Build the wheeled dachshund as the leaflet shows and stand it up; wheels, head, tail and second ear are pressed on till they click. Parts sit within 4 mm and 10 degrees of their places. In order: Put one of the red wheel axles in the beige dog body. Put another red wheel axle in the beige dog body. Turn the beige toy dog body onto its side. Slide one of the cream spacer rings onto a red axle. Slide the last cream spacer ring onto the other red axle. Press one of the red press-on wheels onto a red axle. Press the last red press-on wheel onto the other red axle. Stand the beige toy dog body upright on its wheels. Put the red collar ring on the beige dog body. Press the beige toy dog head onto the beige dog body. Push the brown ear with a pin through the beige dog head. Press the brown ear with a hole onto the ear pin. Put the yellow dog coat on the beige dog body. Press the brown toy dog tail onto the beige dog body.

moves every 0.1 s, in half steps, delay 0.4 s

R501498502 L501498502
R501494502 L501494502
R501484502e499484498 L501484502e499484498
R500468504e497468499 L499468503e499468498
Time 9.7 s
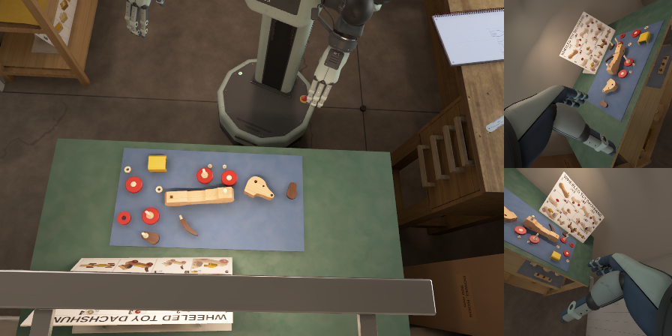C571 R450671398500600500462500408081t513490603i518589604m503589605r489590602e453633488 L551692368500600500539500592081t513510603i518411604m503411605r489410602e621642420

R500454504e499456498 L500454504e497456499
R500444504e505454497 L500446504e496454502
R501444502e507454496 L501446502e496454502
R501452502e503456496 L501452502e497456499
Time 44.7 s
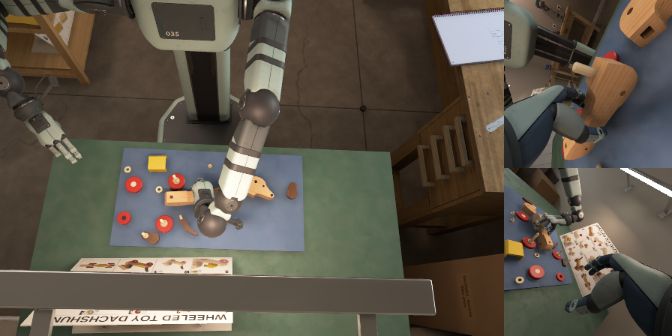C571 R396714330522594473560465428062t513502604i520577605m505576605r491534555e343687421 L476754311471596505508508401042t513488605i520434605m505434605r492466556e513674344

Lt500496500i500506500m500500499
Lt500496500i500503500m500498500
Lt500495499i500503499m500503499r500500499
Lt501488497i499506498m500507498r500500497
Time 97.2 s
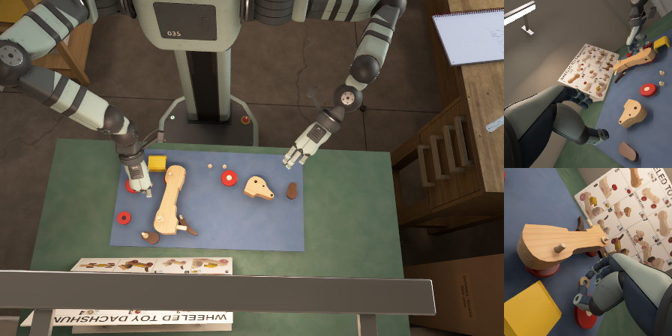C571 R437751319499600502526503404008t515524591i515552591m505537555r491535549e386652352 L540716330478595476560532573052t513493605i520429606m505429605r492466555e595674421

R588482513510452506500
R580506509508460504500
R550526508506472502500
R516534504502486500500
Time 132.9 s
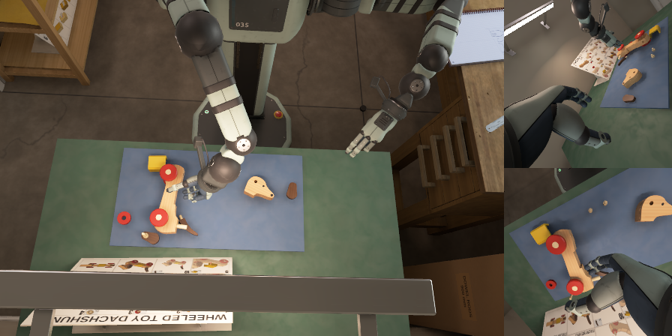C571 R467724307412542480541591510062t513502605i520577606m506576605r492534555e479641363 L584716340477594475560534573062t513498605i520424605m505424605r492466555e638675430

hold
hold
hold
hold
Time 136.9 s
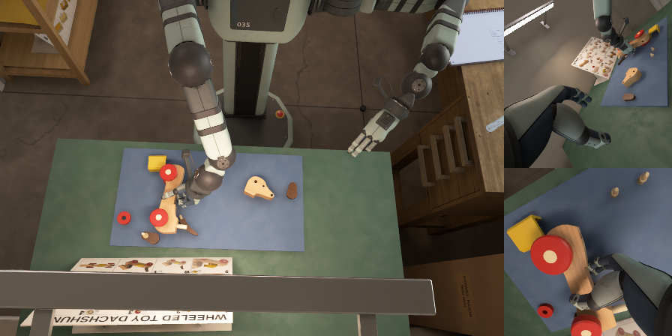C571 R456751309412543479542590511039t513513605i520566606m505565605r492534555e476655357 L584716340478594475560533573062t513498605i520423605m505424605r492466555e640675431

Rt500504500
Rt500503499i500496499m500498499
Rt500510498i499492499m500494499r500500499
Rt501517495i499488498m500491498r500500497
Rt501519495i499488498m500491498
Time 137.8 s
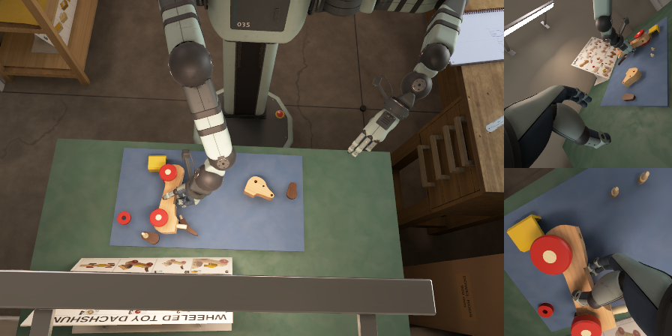C571 R456751309412543479542590510031t513520604i520563605m505563605r492534553e476655357 L584716340478594475560533573062t513498605i520423605m505424605r492466555e640675431

R498464502500500498500
R504452504498502488500r500500498e472456506
R512448504496504476500
R520448506494504460500
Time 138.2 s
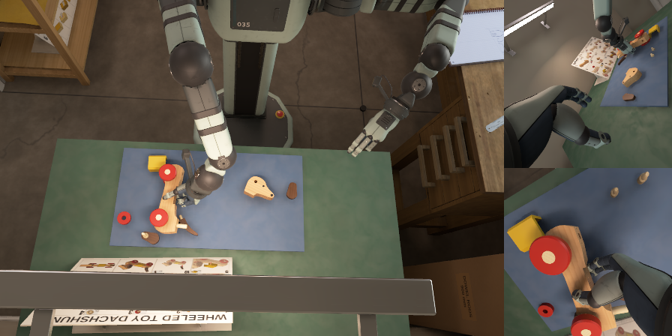C571 R456750309412543479542590510030t513520605i520563605m506563605r492534551e476655357 L584716340478594475560533573062t513498605i520423605m505424605r492466555e640675431

R526458506494504450500t501516495r500501498
R534470506493504444500
R540486506491502444500
R542492506491500444500
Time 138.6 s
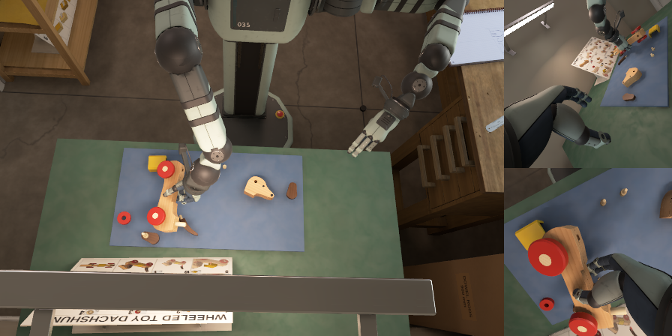C571 R458741309417552480552585508028t513522604i520563606m506563605r492534549e470646359 L584716340478594475560533573062t513498605i520423605m505424605r492466555e640675431

R540496506493500444500
R540498506493500444500
R540500506493498444500e412542513
R540500506491496444500
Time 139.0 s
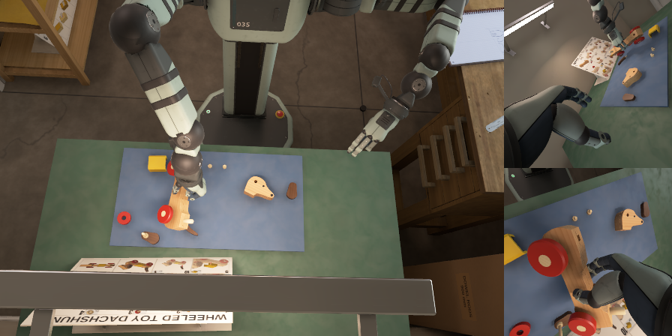C571 R467737310443579477581559503028t513522604i520562606m506563605r492535547e451637362 L584716340478594475560533573062t513498605i520423605m505424605r492466555e640675431

R540502506491496444500
R540508506491494446500
R538516508492492448500
R522528506494494460500
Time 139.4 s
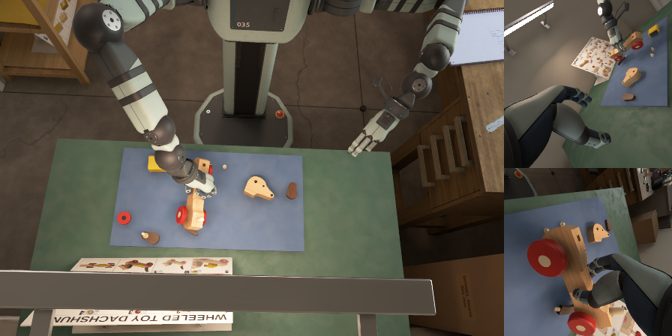C571 R477737310478594473597523502028t513522604i520562606m506563605r492535547e433641366 L584716340478594475560533573062t513498605i520423605m505424605r492466555e640675431

R506534504496496474500
R500524502
R500508502498500496500
hold
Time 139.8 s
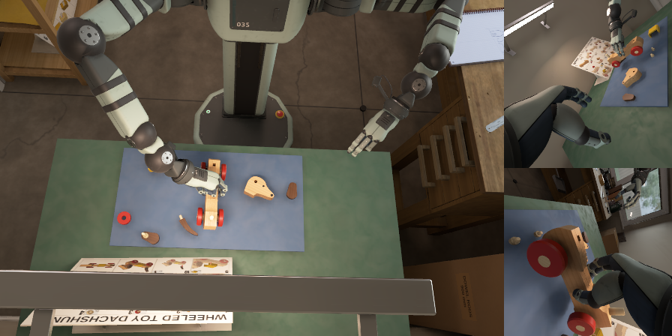C571 R486740311515594468599486506028t513522604i520562606m506562605r492535547e420654368 L584716340478594475560533573062t513498605i520423605m505424605r492466555e640675431

hold
hold
hold
R498508504496502498500
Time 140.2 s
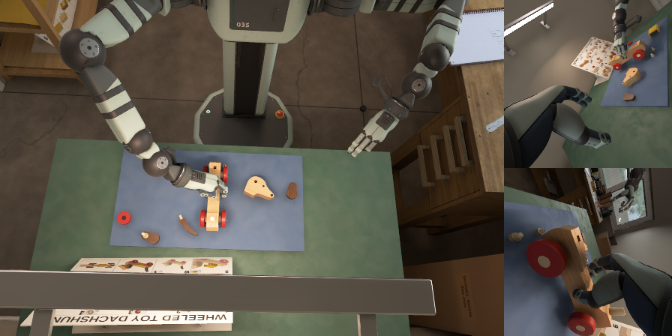C571 R486744311523592467597478507028t513522604i520562606m506562605r492535547e418661367 L584716340478594475560533573062t513498605i520423605m505424605r492466555e640675431

R498520504494502498500
R498524504494502498500t502517495r500501500
R500516502
R500506502
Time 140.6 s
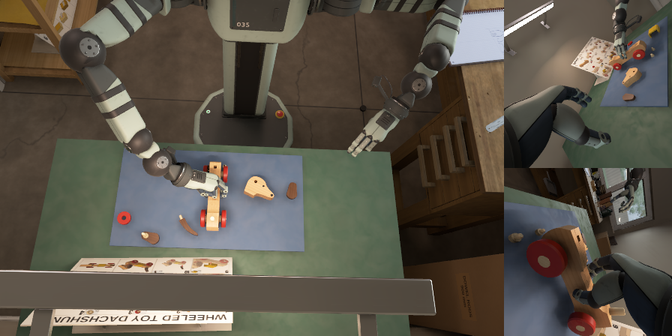C571 R486744311523591466597478507028t513522604i520562606m506562605r492535547e418661368 L584716340478594475560533573062t513498605i520423605m505424605r492466555e640675431

hold
hold
R498500502t501509498i499495499m499496499
Rt499500500i500499500m500499500
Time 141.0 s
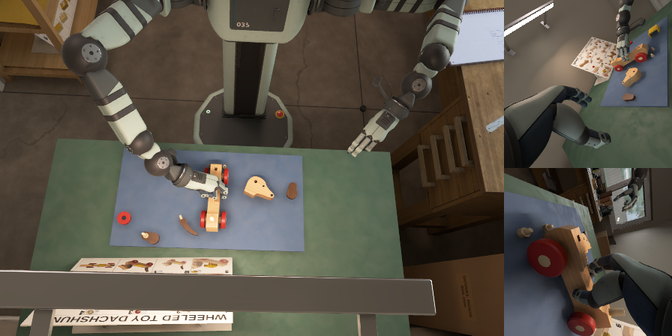C571 R487748311523590463597477506028t513522604i520562606m506562605r492536547e417665367 L584716340478594475560533573062t513498605i520423605m505424605r492466555e640675431

Rt500499500i500501500m500501500
hold
Rt501500500i500501500m500501500
Rt500499500i500501500m500501500
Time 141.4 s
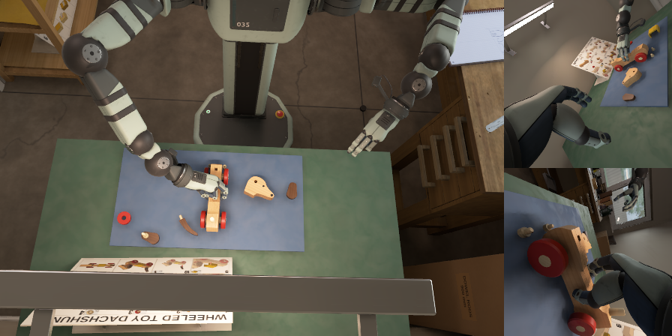C571 R487749311523590463597477506028t513521604i520562606m505562605r492536547e418665367 L584716340478594475560533573062t513498605i520423605m505424605r492466555e640675431

Rt500495500i500505500m500505500
Rt500489500i500508500m500508500r500499504
Rm500508500
Rt500493500i500503500m500504500r500499504
Rm499500500r500499504
Rm500499500r500499504
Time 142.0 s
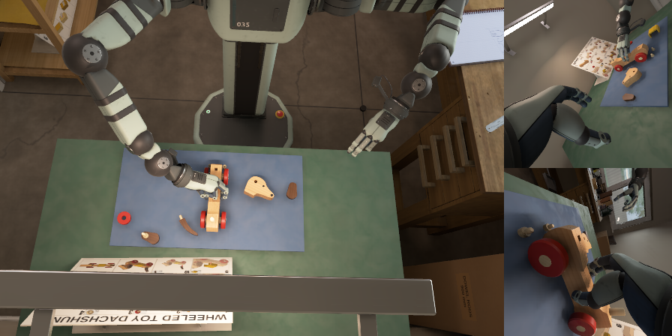C571 R486749311523590463597477506034t513518604i520565606m506565605r492536547e418665367 L584716340478594475560533573062t513498605i520423605m505424605r492466555e640675431

hold
hold
Rr500500501
hold
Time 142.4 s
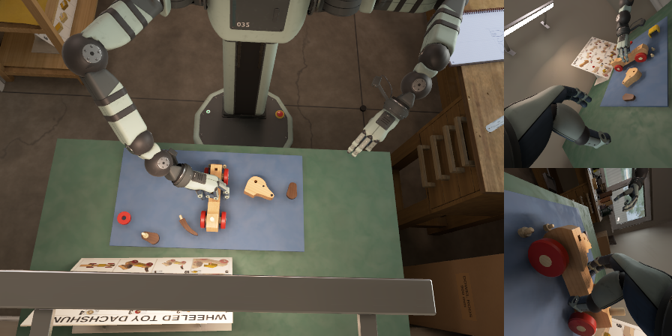C571 R486749311523590463597477506050t513509604i520571606m506572605r492535552e418665367 L584716340478594475560533573062t513498605i520423605m505424605r492466555e640675431

R500488502
R500468504
R498450502
R496438502e488466514
R478446498502504500500e480474520
R444470489508512502500
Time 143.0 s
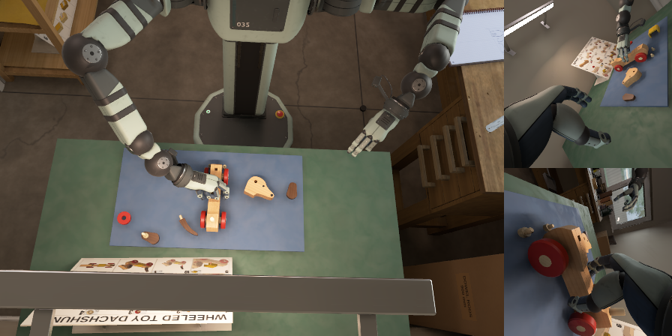C571 R487748311523590463597477506050t513508604i520571606m506571605r492534555e417665367 L584716340478594475560533573062t513498605i520423605m505424605r492466555e640675431

R412494481514520502500
R396508475518528504500
R394512475522532504500
R394514475522534504500
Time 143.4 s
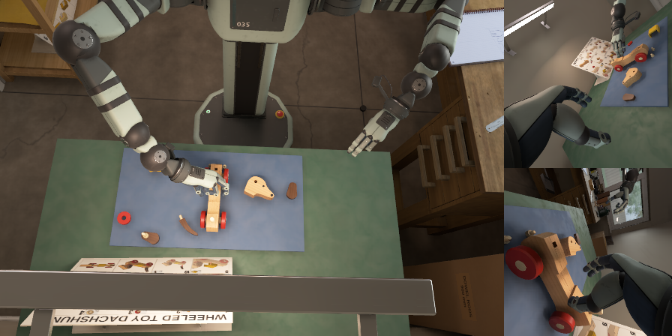C571 R485737310523590463597477505050t513508604i520571606m506571605r492534555e414658370 L584716340478594475560533573062t513498605i520423605m505424605r492466555e640675431

R396514475522534506500
R392516475524536506500
R394514475524534506500
R394514475524534506500
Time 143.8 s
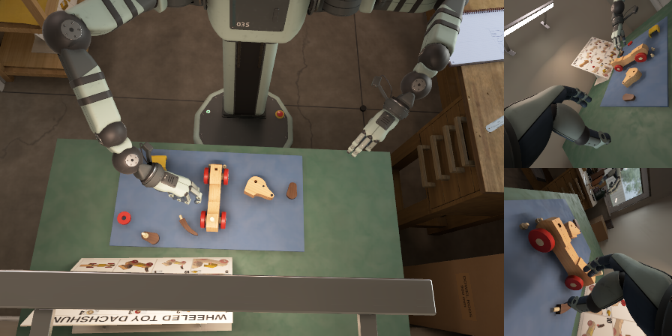C571 R465738305515595471597481485050t513508604i520571606m506571605r492534555e410658375 L584716340478594475560533573062t513498605i520423605m505424605r492466555e640675431

R398516475522530506500
R406522477518528504500
R430528483514520504500
R464536492508512504500
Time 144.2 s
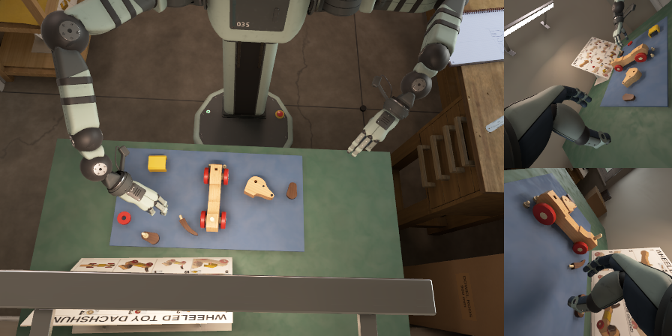C571 R443741300506599485590489458050t513508604i520571606m506571605r492534555e408659376 L584716340478594475560533573062t513498605i520423605m505424605r492466555e640675431

R490532500502506502500
R500516502
hold
hold
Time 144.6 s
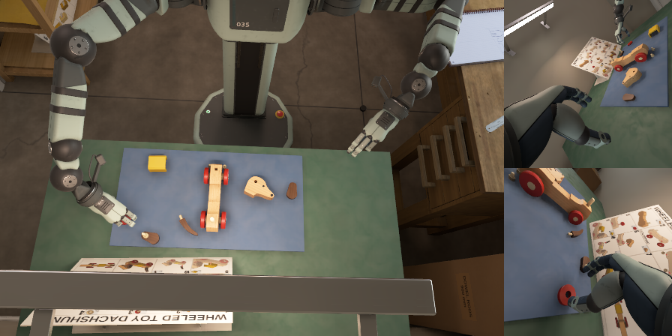C571 R424746295501600499581498441050t513508604i520571606m506571605r492534555e411666372 L584716340478594475560533573062t513498605i520423605m505424605r492466555e640675431

hold
hold
hold
R502498502
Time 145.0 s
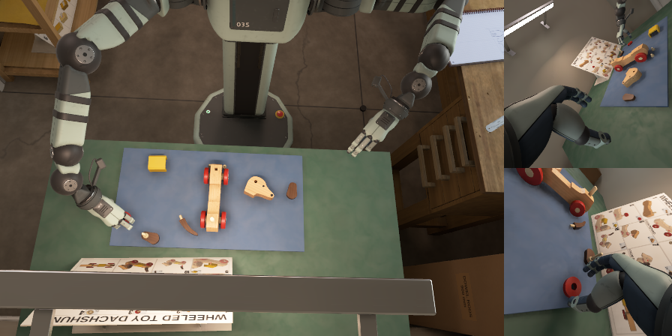C571 R422751295501600500579500439050t513508604i520571606m506571605r492534555e412669371 L584716340478594475560533573062t513498605i520423605m505424605r492466555e640675431

hold
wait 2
R500510502
R500524502502500500500
R500528502
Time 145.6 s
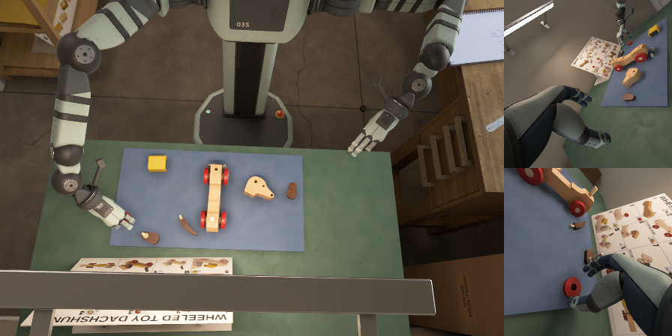C571 R423751295501600500579500439050t513508604i520571606m506571605r492534555e412669371 L584716340478594475560533573062t513498605i520423605m505424605r492466555e640675431

R498524502
R498514504
R500504504
hold
hold
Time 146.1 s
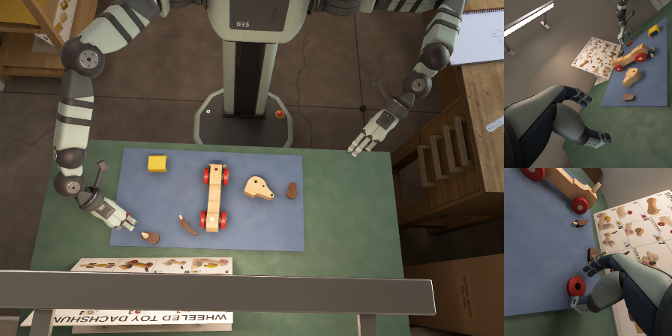C571 R423755295501600501579500439050t513508604i520571606m506571605r492534555e414672370 L584716340478594475560533573062t513498605i520423605m505424605r492466555e640675431

Rt500502500m500498500
Rt500505500i500496500m500495500
Rt500505500
Rt500505500i500496500m500495500
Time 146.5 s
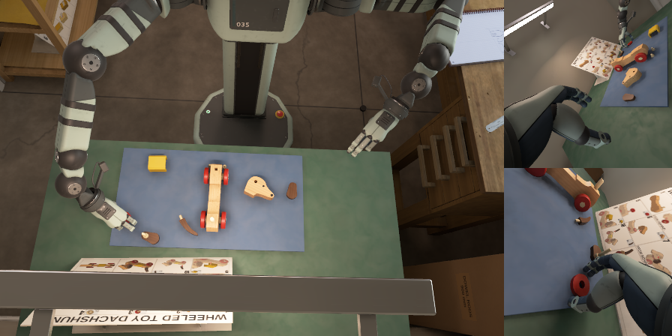C571 R423756295501600501579500439050t513508604i520571606m506571605r492534555e414674370 L584716340478594475560533573062t513498605i520423605m505424605r492466555e640675431

Rt500504500i500495500m500495500
Rt500504500i500494500m500495500
Rt499504500i500494500m500495500
Rt499504500i500494500m500495500
Rt500499500i500493500m500499500
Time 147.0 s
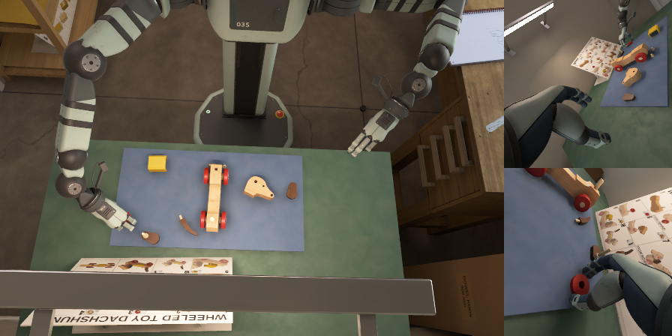C571 R423756295501600501579500439041t513513604i520567606m506566605r492534555e414674370 L584716340478594475560533573062t513498605i520423605m505424605r492466555e640675431

Rt500502499i499498499m500498499
R500496502t501509499i499497499m500496499r500500499
R502482502t502516497i499496498m499494498r500500497
R508468502t501512498i499496499m500496499
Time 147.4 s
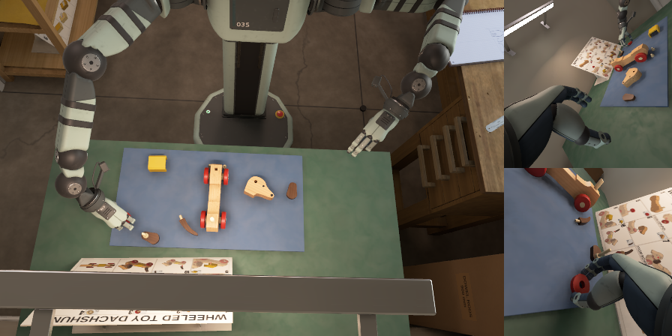C571 R423756295501600501579500439033t513516605i520561606m506562606r492534555e414674370 L584716340478594475560533573062t513498605i520423605m505424605r492466555e640675431

R528462502i499495499m500494498
R552462501i499494499r500500498
R574460497r500500498e506464498
R588458495t500511498r500500498e512468494
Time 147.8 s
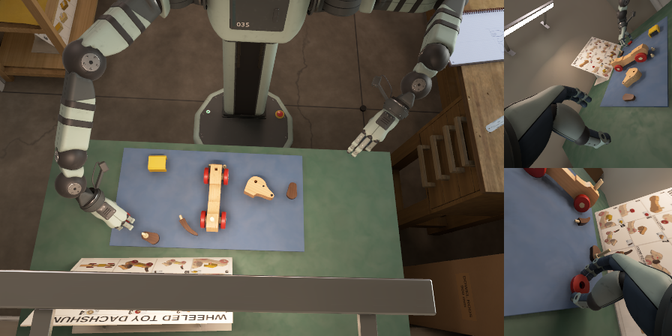C571 R423755295501600501579500439032t513516604i520560605m505561605r492534554e414673370 L584716340478594475560533573062t513498605i520423605m505424605r492466555e640675431

R594458495t500512498r500500498
R596456497r500500498
R594456497r500501498
R594456497t501513498r500501498
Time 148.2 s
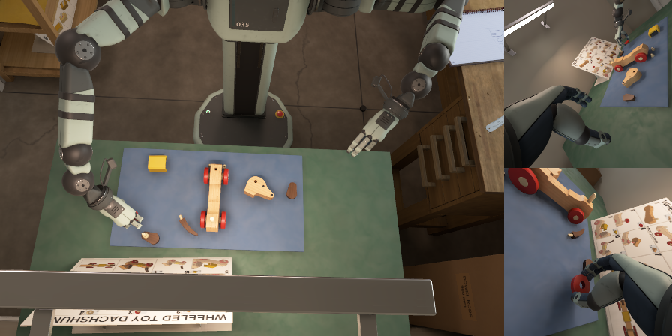C571 R432747294500600501579500439031t513516604i520560605m506561605r492534551e414665370 L584715340478594475560533573062t513498605i520423605m505424605r492466555e640675431

R594456495i500494499
R594456495m499493498r500501499
R594456495r500501499
R594456495t501514497
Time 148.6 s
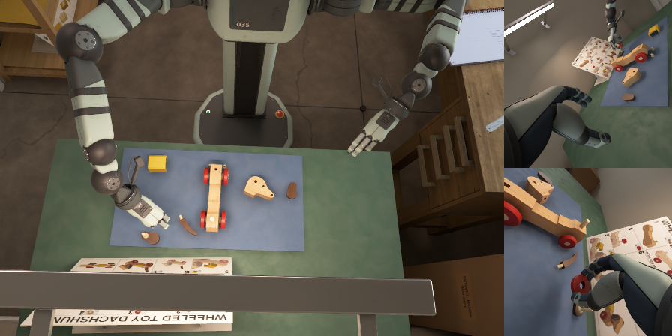C571 R452739293500600501579500439031t512516604i520560605m506561605r492534549e418657368 L584716340478594475560533573062t513498605i520423605m505424605r492466555e640675431

R586466497i499493499e544490482
R576480499
R544506500
R514526500t501515497i499493498m500492498
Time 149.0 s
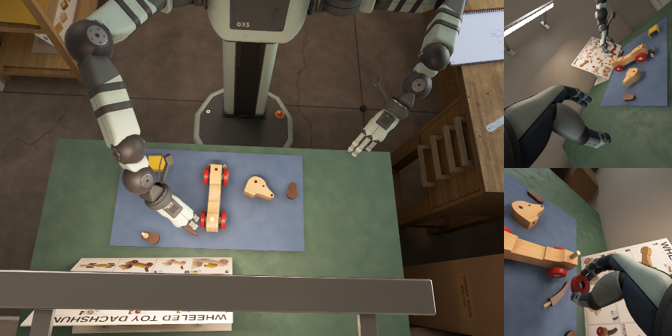C571 R472730292500600501579500439031t512517605i520559605m505561605r492536547e426651365 L584716340478594475560533573062t513498605i520423605m505424605r492466555e640675431

R498524502
R496508502498500500500
hold
hold
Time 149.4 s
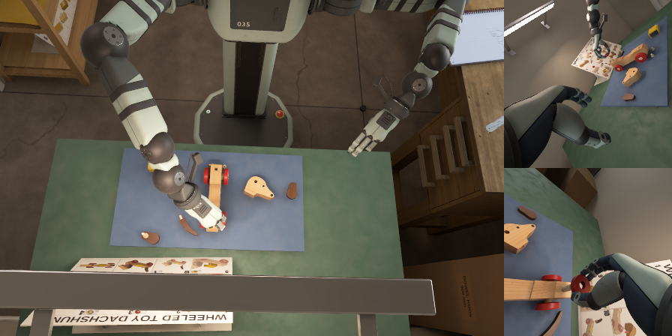C571 R488726291500600501579501439031t512517604i520559606m505561605r492536547e434650361 L584716340478594475560533573062t513498605i520423605m505424605r492466555e640675431

hold
hold
R496500502
R494500502
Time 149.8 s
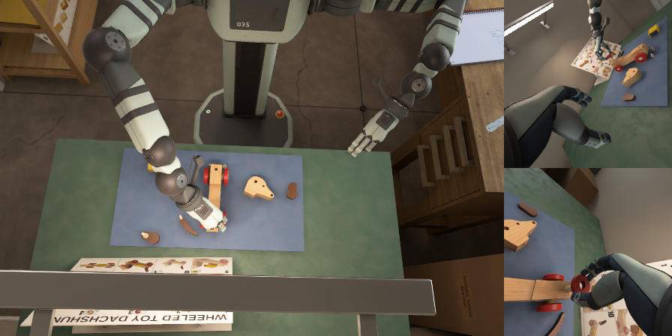C571 R487729291500600501579500439031t512517604i520559605m505561605r492536547e434651361 L584716340478594475560533573062t513498605i520423605m505424605r492466555e640675431

hold
hold
hold
R498502504
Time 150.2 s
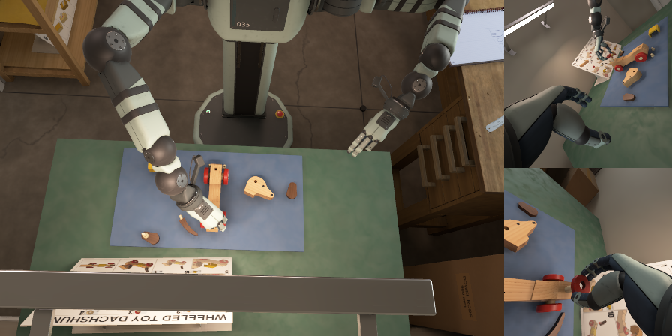C571 R487729291500600501579500439031t512517604i520559605m505561605r492536547e434652361 L584716340478594475560533573062t513498605i520423605m505424605r492466555e640675431

R500506504
R500510506
R500510504
R498510504
R498510502
R498510502
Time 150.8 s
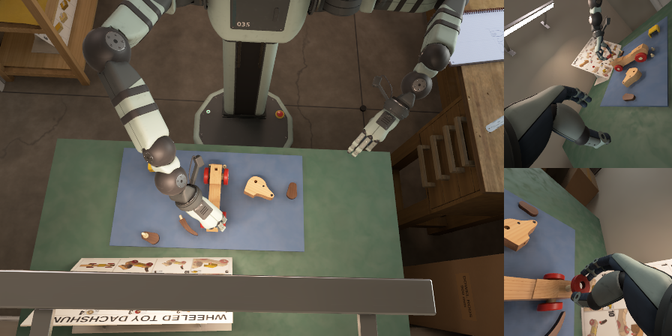C571 R487730291500600501579500439031t512517604i520559605m505561605r492536547e434652361 L584716340478594475560533573062t513498605i520423605m505424605r492466555e640675431

R498510502
R498510502
R498510502
R498510504
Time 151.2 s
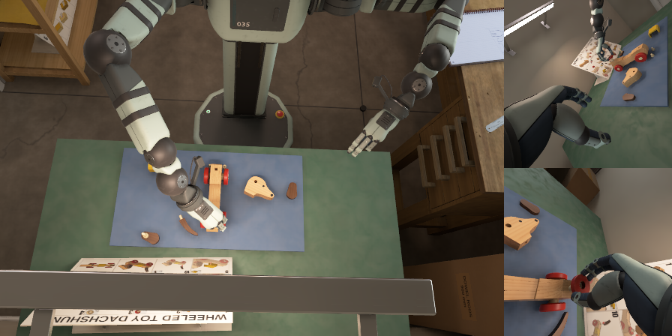C571 R487732292500600501579500439031t512517604i520559605m505561605r492536547e434653360 L584716340478594475560533573062t513498605i520423605m505424605r492466555e640675431

R498510504
R498512502
R498512502
R498512502
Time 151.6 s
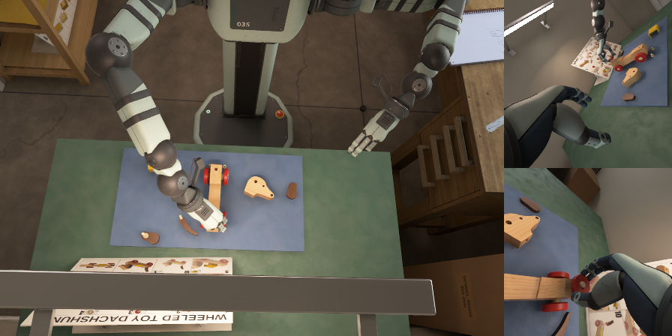C571 R487735292500600501579500439031t512517604i520559605m505561605r492536547e434655360 L584716340478594475560533573062t513498605i520423605m505424605r492466555e640675431

R498510504
hold
hold
R498500502
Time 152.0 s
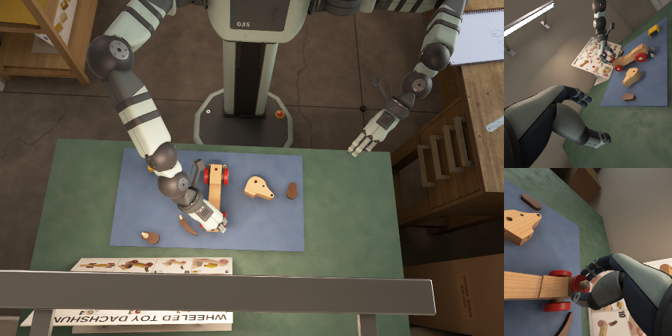C571 R487737292500600501579500439031t512517604i520559605m505561605r492536547e435656360 L584716340478594475560533573062t513498605i520423605m505424605r492466555e640675431

hold
Rt501511498i499495499m500495498
Rt500503500i500499500m500498500
Rt500499500i500501500m500501500
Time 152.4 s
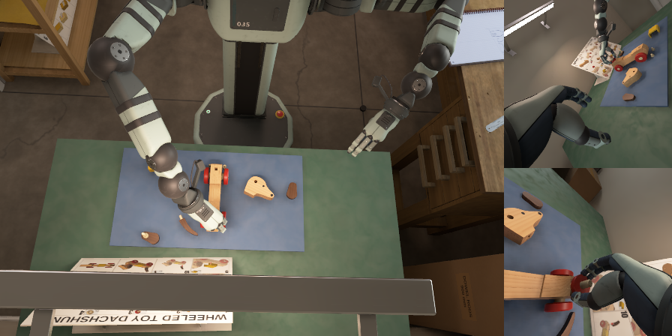C571 R487739292500600501579500439031t512517604i520559605m505561605r492536547e435657359 L584716340478594475560533573062t513498605i520423605m505424605r492466555e640675431

hold
Rt500499500i500501500m500501500
Ri500501500m500501500
Rt500497500i500504500m500504500
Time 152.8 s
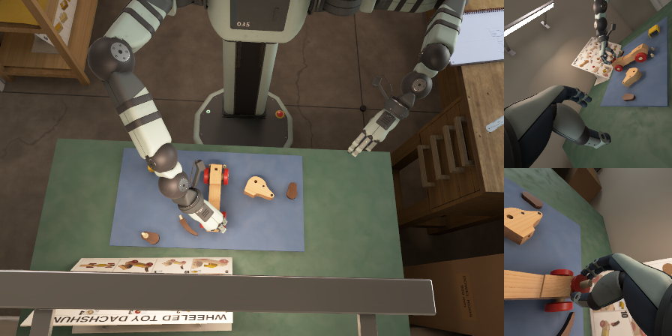C571 R487739292500600501579500439031t512516605i520560605m505561605r492536547e435657359 L584716340478594475560533573062t513498605i520423605m505424605r492466555e640675431

Rt500493500i500508500m500508500r500499503
Rt500491500i500510500m500513500r500499504
Rt500490500i500511500m500515499r500499504
Rt500490500i500512500m500511500r500499505
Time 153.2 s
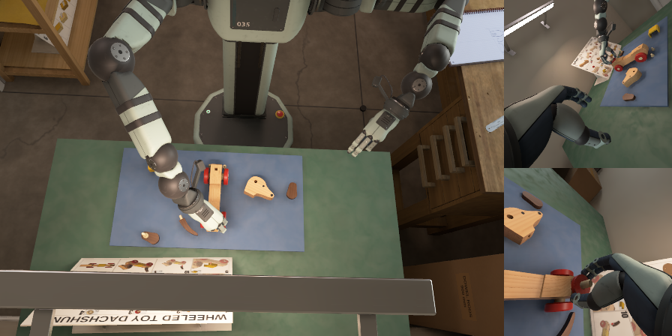C571 R487739292500600501579500439035t512514605i520561605m505562605r492536547e435657359 L584716340478594475560533573062t513498605i520423605m505424605r492466555e640675431

Rt500491500i499511500m500508500r500499504
Rr500499504
Rm500502500
hold
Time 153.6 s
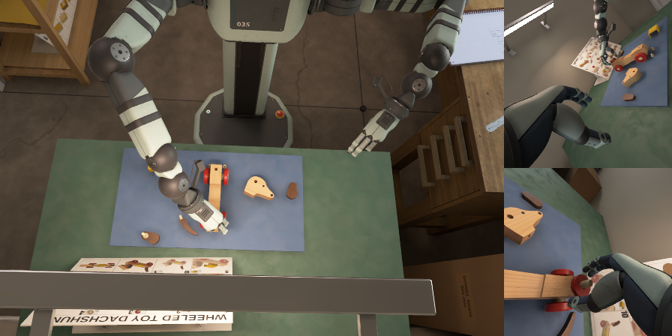C571 R487739292500600501579500439054t512506605i520571605m505574605r492535551e435657359 L584716340478594475560533573062t513498605i520423605m505424605r492466555e640675431

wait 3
R498494502
R498476502
R500458506
R508452512500504500500
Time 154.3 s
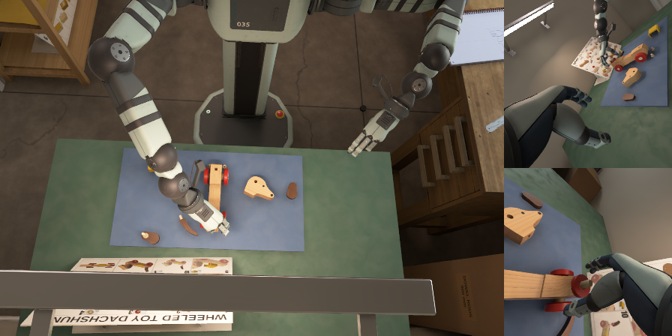C571 R487739292500600501579500439072t512497605i520582605m505582605r492534556e435657359 L584716340478594475560533573062t513498605i520423605m505424605r492466555e640675431

R520460524500510500500
R540488542500522500500
R561512555500532500500e510496498
R573526565500542500500
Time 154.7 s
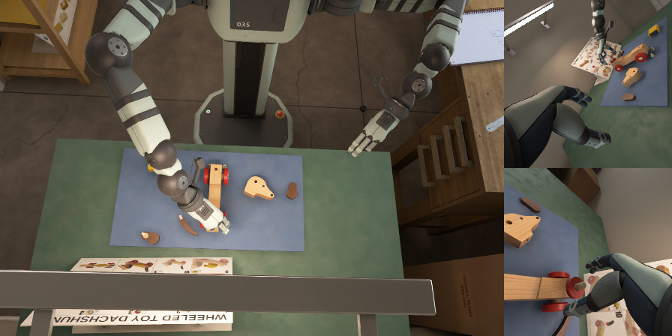C571 R488733292500600501579500439072t512497605i520582605m505582605r492534556e434654360 L584716340478594475560533573062t513498605i520423605m505424605r492466555e640675431

R575528569500546500500
R575526569500548500500
R573528567500548500500
R565532559498542500500
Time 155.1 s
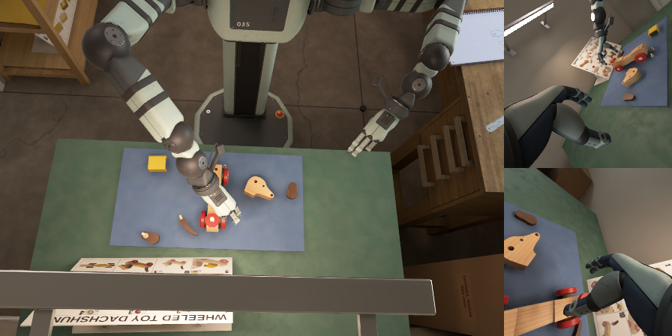C571 R498732301500600501567501425072t512497605i520582605m505582605r492534556e434650361 L584716340478594475560533573062t513498605i520423605m505424605r492466555e640675431

R554536549498536500500
R530538530500524500500
R508538512500512500500
R496522502500504500500
